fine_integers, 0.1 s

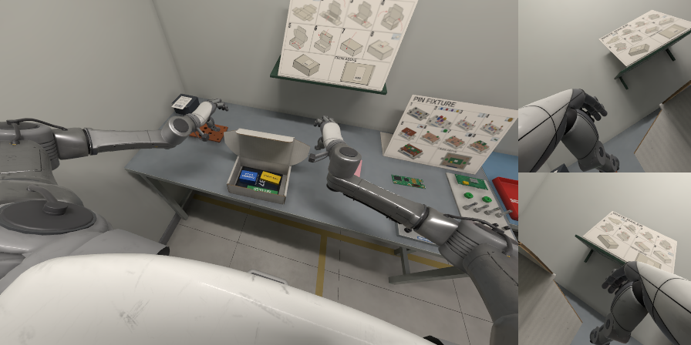R 717 -48 1017, 56 23 -80, 79 14 60, 75, tips 11 5 134, 25 96 135, 6 96 135, -12 97 132. L 696 362 1025, 58 -17 -80, -80 6 -60, 75, tips 11 -6 134, 25 -97 135, 6 -97 135, -11 -97 132. Base. Head 16 55. Camera 125 23 1542, 55 16 -82, 28 -96 0
71723,-4811,101661,16961,21183,7986,7480,1117,541,13412,2508,9642,13528,618,9640,13539,-1160,9700,13169,69551,36205,102494,-17851,20128,-7687,7528,1121,-550,13388,2470,-9681,13513,615,-9717,13502,-1110,-9734,13159,0,0,0,2876,9593

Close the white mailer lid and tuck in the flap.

71684,-4882,101552,16965,21178,7995,7491,1108,594,13407,2507,9657,13528,617,9654,13541,-1159,9714,13169,69533,35731,101552,-17857,20111,-7710,7524,1151,-579,13413,2470,-9691,13513,615,-9726,13504,-1105,-9729,13082,-8,0,1,2871,9594
